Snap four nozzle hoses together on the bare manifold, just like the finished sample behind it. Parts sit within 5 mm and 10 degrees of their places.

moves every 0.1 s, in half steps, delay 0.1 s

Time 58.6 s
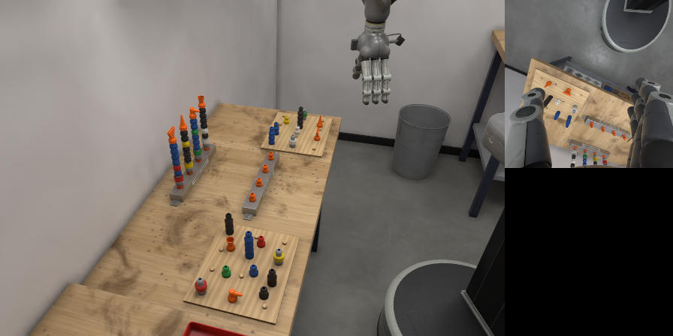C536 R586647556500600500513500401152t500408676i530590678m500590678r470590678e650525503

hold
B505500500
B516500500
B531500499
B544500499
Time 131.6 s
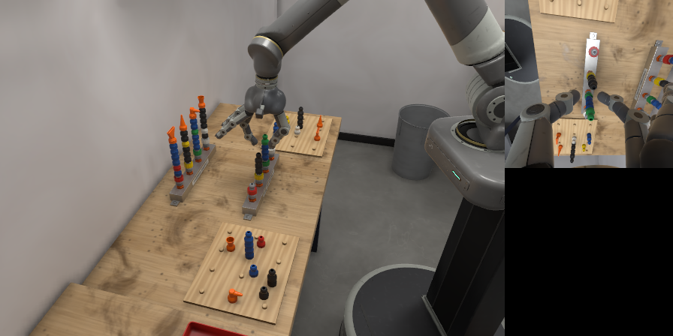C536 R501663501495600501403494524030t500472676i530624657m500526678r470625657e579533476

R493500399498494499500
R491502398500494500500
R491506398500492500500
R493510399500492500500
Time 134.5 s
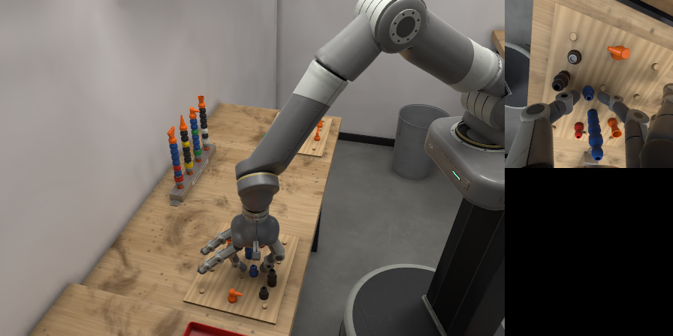C536 R494703419495600500400495502030t500472676i530624657m500526678r470625657e557559437

hold
hold
Rt500505500m500496500
R500500500m500495500
Rt500505500m500495500
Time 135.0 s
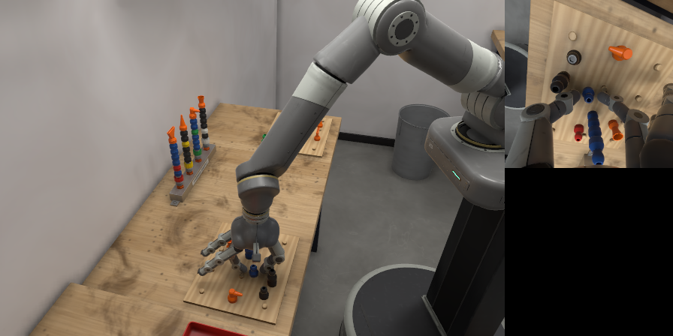C536 R494705419495600500400495502029t500473676i530624657m500525678r470625657e557559437

Rt500505500m500495500
Rt500505500m500495500
Rt500505500m500495500
Rt500505500m500495500
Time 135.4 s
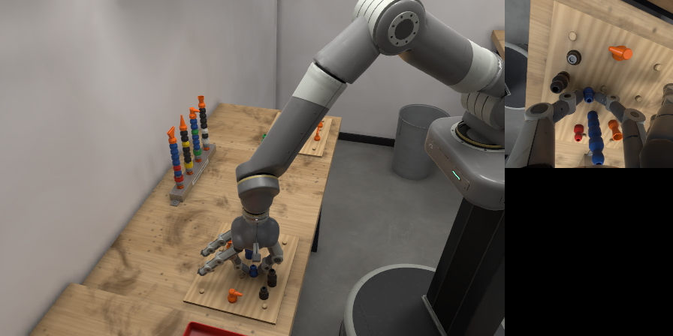C536 R494705419495600500400495502017t500479676i530624657m500519678r470625657e557559437

Rt500502499m500496498
Rt500505498i500496504m500492497r500495504
Ri500493506r500493506
R500498500t500506498i500493506m500492497r500493506
R500480500i500494505r500492506
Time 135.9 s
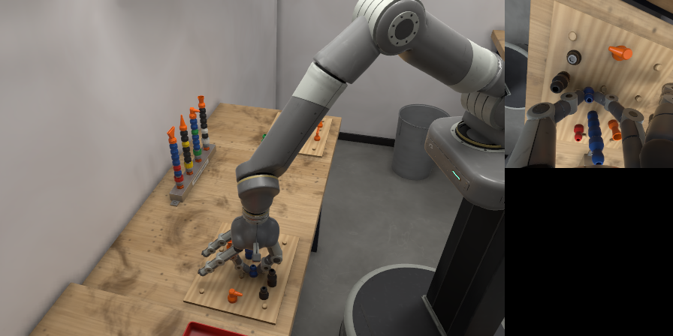C536 R494705419495600500400495502013t500480676i530622660m500517678r470621660e557559437

R500456500i500494504r500492506
R500428507500502500500i500495504r500493505
R500408517500504500500r500494504
R500404534500506500500i500496503
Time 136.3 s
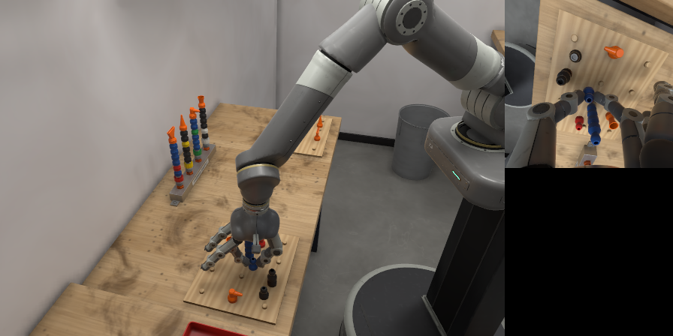C536 R494698419495600500400495503013t500481676i530615665m500517678r470613666e561553438

R499408553500508497500i500499501
R499422575500508497500
R497438588501510498500
R499456599501510498500i500503498
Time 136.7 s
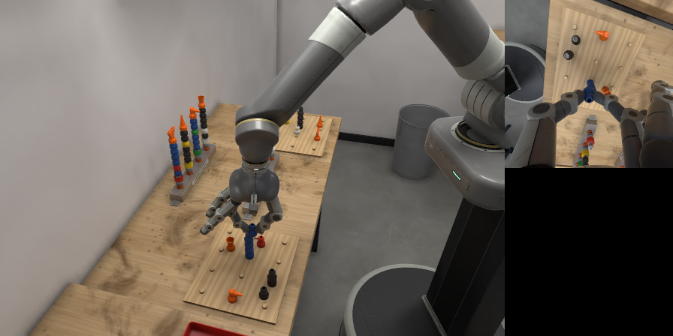C536 R494676430495600500400495508012t500481676i530613667m500517678r470609669e570541446

R497468605500510500500
R496482610500512500500
R498494611501512498500
R497506608501512498500
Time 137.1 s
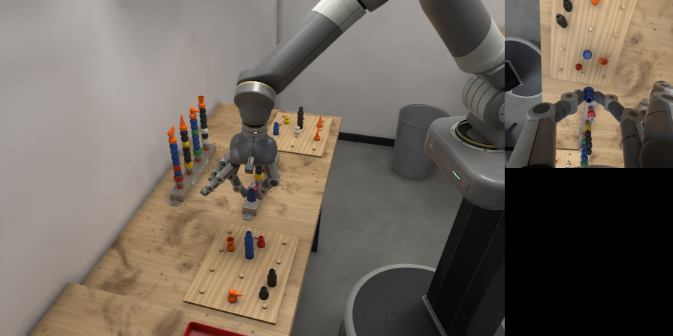C536 R493668450494600500401494515012t500481676i530614666m500517678r470609669e573536456

R498518606500512500500
R499534599500510500500
R499546585500508500500
R499550553500506500500
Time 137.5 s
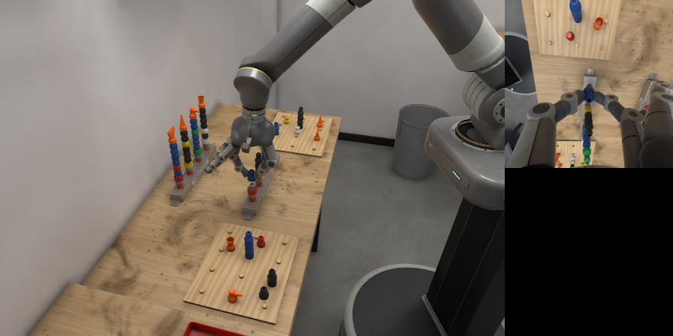C536 R493672477495600501403495525012t500481676i530614666m500517678r470609669e571539466

R500542524502504501500
R500524507
hold
R500500500
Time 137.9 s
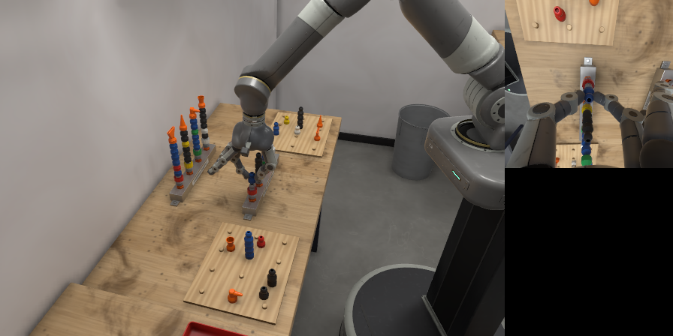C536 R493681484495600501404495528012t500481676i530614666m500517678r470609669e566543469

hold
hold
R500504500
R499510502
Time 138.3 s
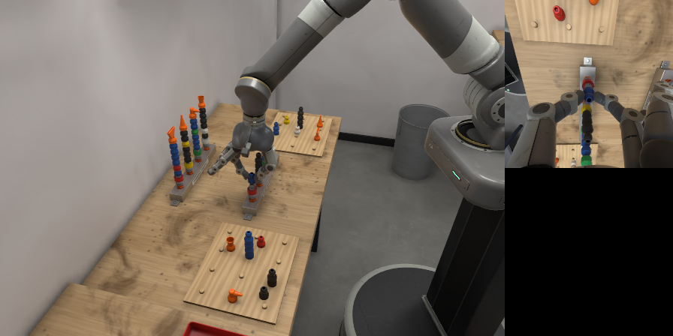C536 R493681484495600502404495528012t500481676i530614666m500517678r470609669e566543469

R497518500
R500522500
R500522500
R500518500
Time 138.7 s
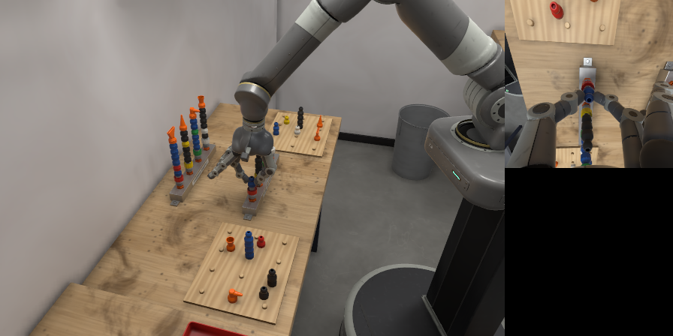C536 R493685484495600501404495528012t500481676i530614666m500517678r470609669e564545470

R500516500
R500520500
R500522500
R500522500
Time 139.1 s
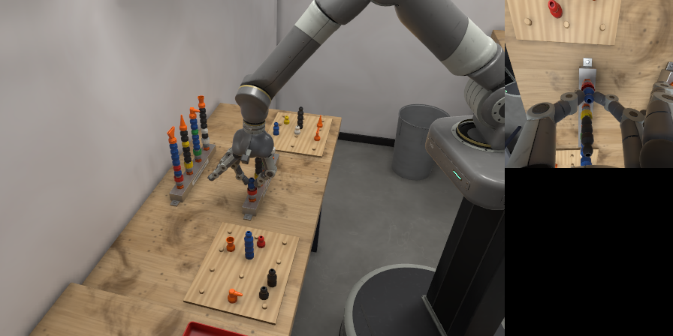C536 R493687484495600502404494528013t500481676i530614666m500517677r470609669e563546470

hold
hold
hold
R500510500
R500502500
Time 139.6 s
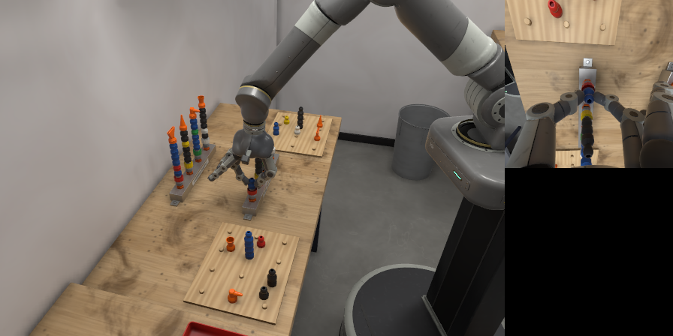C536 R493687484495600501404494528013t500481675i530614666m500517677r470609669e563547470

R500498500
R500494500
hold
Rt500506498i500501499m500491497r500498501
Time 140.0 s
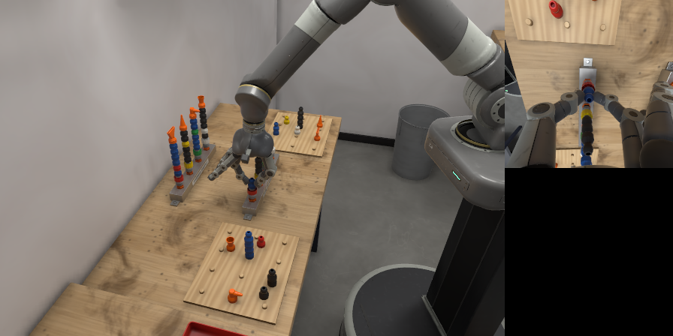C536 R493686484495600501404495528012t500481676i530614666m500517678r470609669e564546470

Rt500507498i500499500m500490497r500496502
Rt500507497i500498501m500489496r500494504
Rt500506498m500491497r500496503
R500500500t500502499i500504498m500497499r500501500
R500502500t500499500i500506496m500501500r500504498
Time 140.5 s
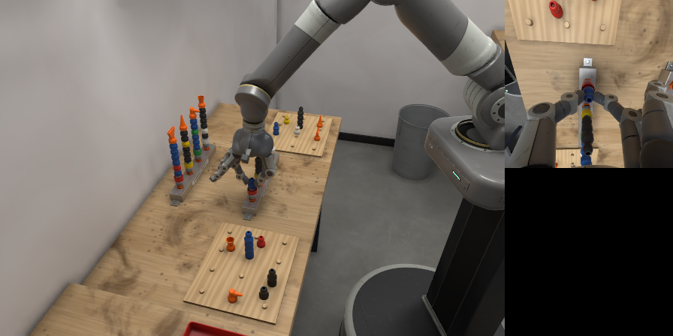C536 R493686484495600502404495528012t500481676i530608670m500516678r470605671e564546470

Rt500497500m500503500
Rt500496500m500504500r500502498
Rt500495500m500505500
Rt500492500i500505496m500507500r500508494
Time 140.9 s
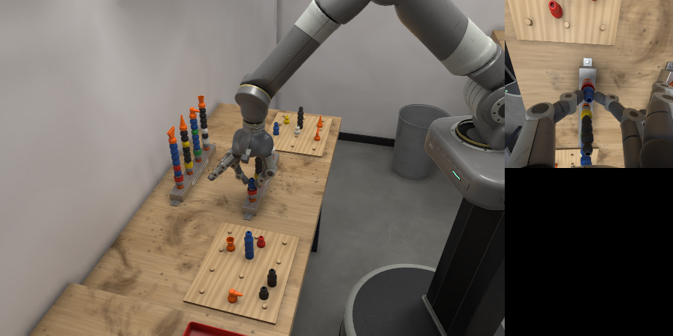C536 R493686484495600502404495528016t500479676i530614666m500519678r470607670e564546470

Rt500494500i500507494r500513491
Rt500497500i500509492r500513491
R501490498t500499500i500508493r500510492
R502470494i500509492r500506495
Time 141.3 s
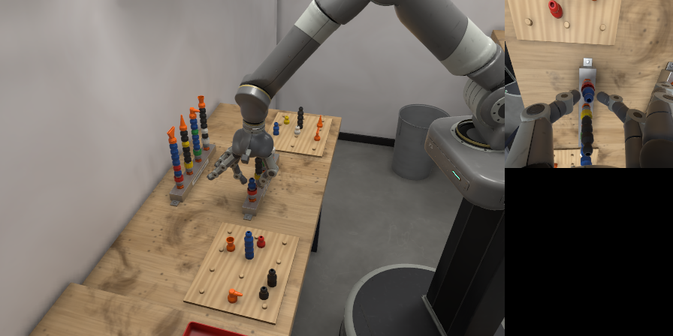C536 R493686484495600502404495528029t500472676i530617664m500525678r470618663e564546470

R503454475500504500500i500507494
R505452445500506500500
R508460420500506497500i500504496r500501499
R508472405500508497500i500502498
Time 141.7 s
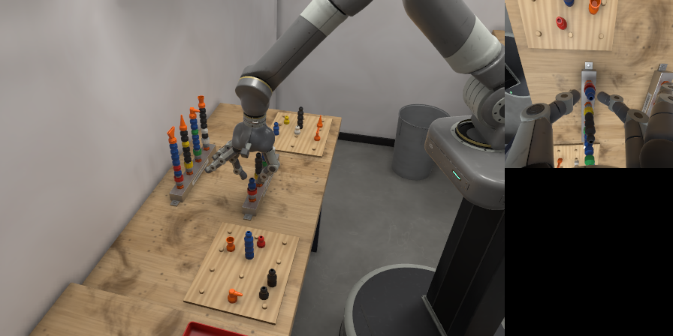C536 R493679480495600501405494530030t500472676i530622660m500526678r470624658e568541466

R509482401500508500500i500502498
R510490399500508500500i500504497
R510496399500508500500
R510504399500508500500i500502498
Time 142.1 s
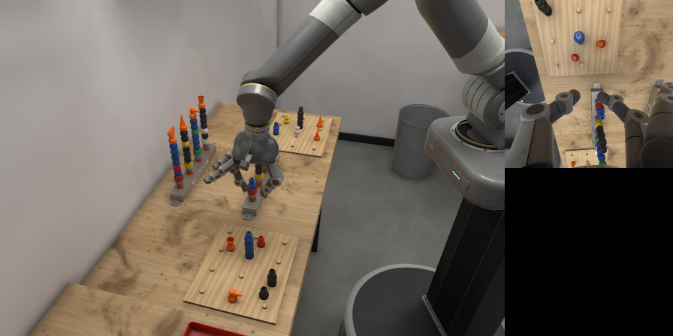C536 R495673459495600502407495535030t500472676i530622659m500526678r470624657e572538454

R510510399500508500500
R510514399500508500500
R509518401498508499500
R507524403498508499500
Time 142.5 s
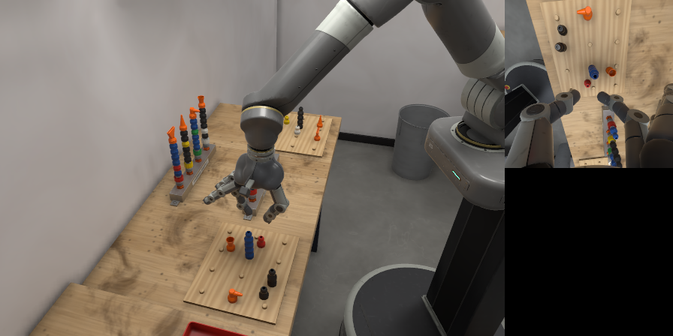C536 R497675437495600502409495542030t500472676i530625657m500526678r470624657e573539442

R510532406500508500500
R510540406499508502500
R510552416499508502500
R506562433500506500500
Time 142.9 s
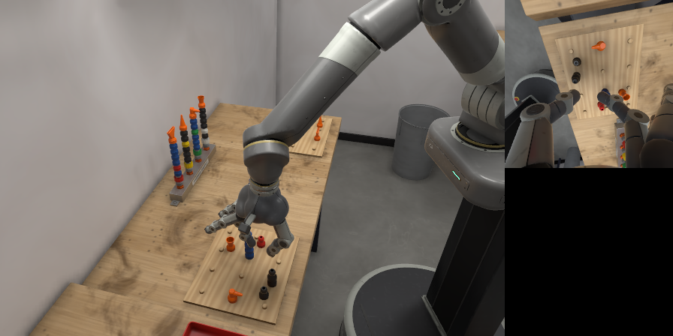C536 R499681416496600503412495547030t500472676i530625657m500526678r470624657e571545430

R505562455500504500500
R502552477499504502500
R500532493
R500512500
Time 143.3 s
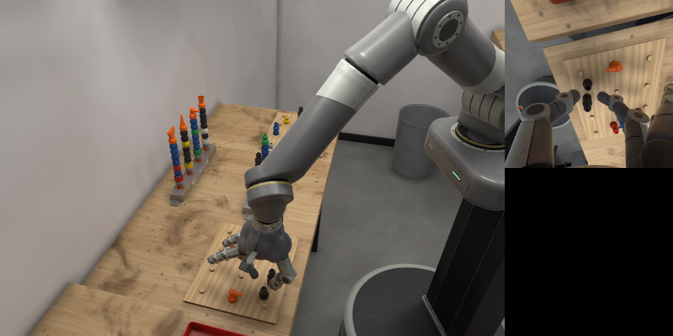C536 R500695402496600503415495552030t500472676i530625657m500526678r470624657e567554422

R500502500
hold
hold
R500510500
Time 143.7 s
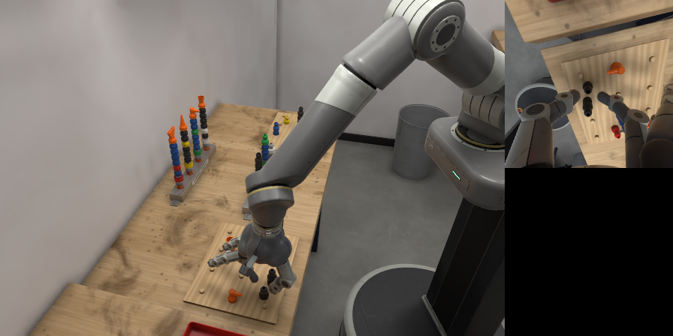C536 R500697402496600503415495552030t500472676i530625657m500526678r470624657e567555422

R500522500
R500530500
R500530500
R500524500
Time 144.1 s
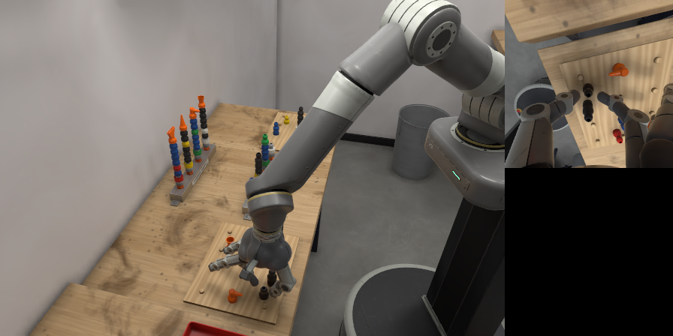C536 R500700402496600503415495552030t500472676i530625657m500526678r470624657e565558421

R500516500
R500508500
hold
hold
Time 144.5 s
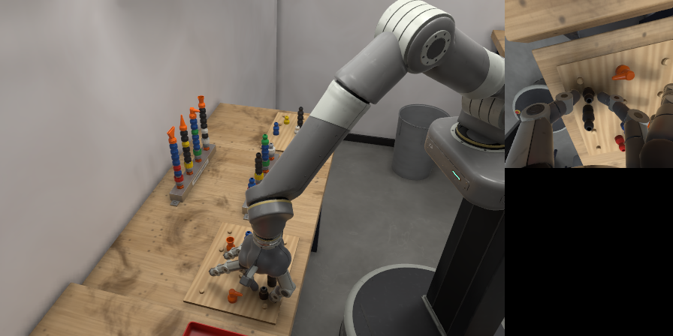C536 R500705402496600503415495552030t500472676i530625657m500526678r470624657e564560420

hold
Rt500505500m500495500
hold
Rt500505500m500495500
Rt500505500m500495500
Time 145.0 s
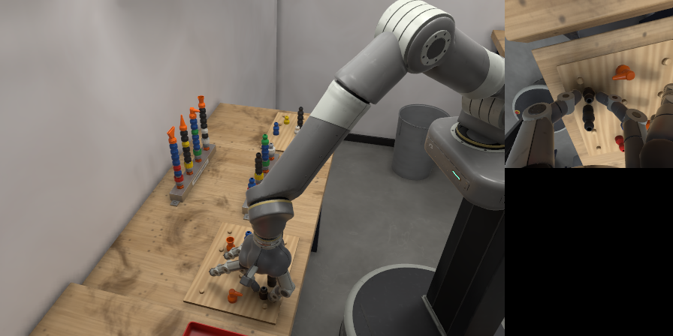C536 R500705402496600503415495552024t500475676i530625657m500523678r470624657e564560420

Rt500505500m500495500
Rt500505500m500495500
Rt500501500m500499500
Rt500503499i500498502m500495498r500498501
Rt500505498i500494505m500492497r500494505
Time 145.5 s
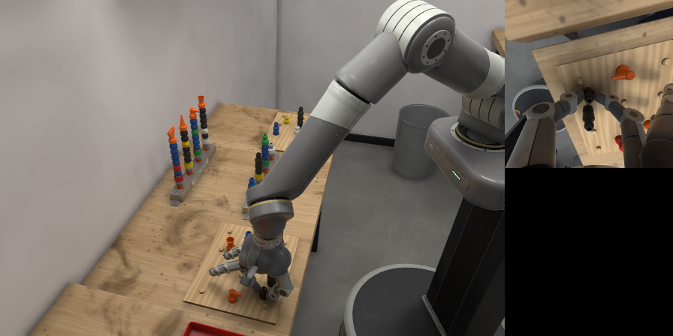C536 R500705402496600503415495552016t500479676i530625657m500519679r470624657e564560420

Ri500493506r500493506
R500490500t500506498i500493506m500492497
R500470500i500492506r500493505
R499446504m500493498r500492506
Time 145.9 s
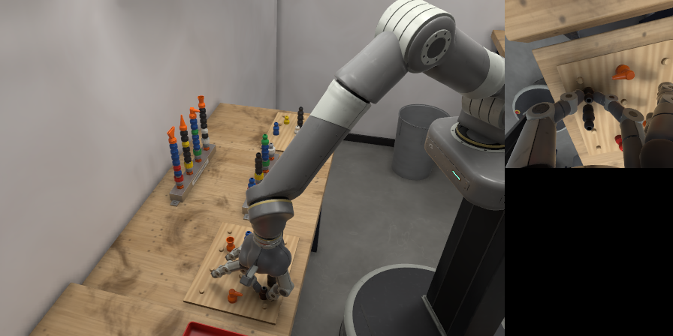C536 R500704402496600503415495552013t500480676i530619662m500516678r470618662e564560420

R502426514500498500500t500506498m500492497r500492505
R502420536t500507498i500494504m500491497r500492505
R502428563501496498500t500508497i500492505m500490496r500492505
R503440583500494497500i500492505m500490496r500492505
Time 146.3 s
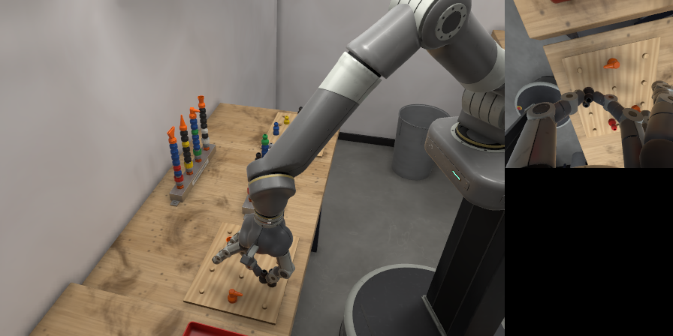C536 R500689405495600502414494551010t500482676i530612667m500515677r470609668e570550425

R506448592i500492505r500492505
R506452595500496500500i500493504m500489496r500492504
R506456595500494500500
R505460597501494498500i500496502r500495502
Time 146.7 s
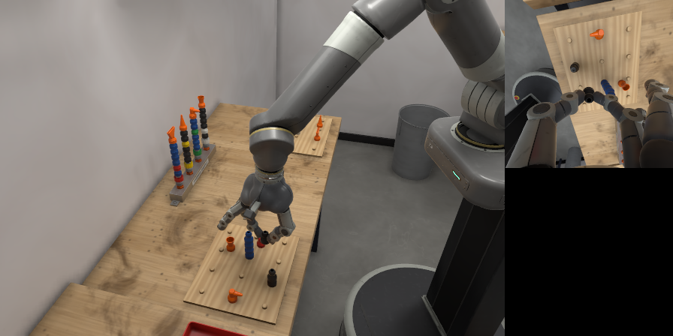C536 R502677425495600502412495548011t500482676i530602673m500516677r470600674e575539437

R504464598501496498500
R504466598501496498500i500497501
R505468601501494498500
R506470602501494498500
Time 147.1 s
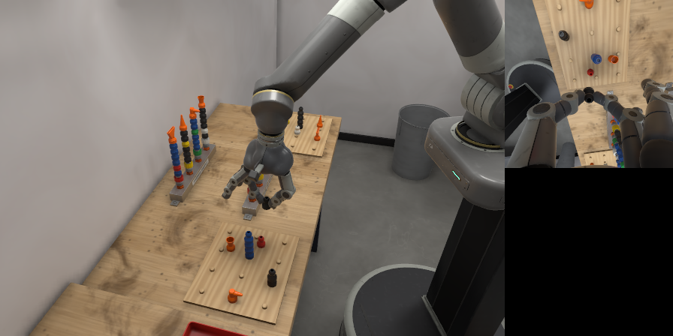C536 R503669447495600502410495544011t500482676i530598675m500516678r470596676e579533449

R506472602501496498500i500498501
R505474601500496500500
R505476601500494500500
R506480602
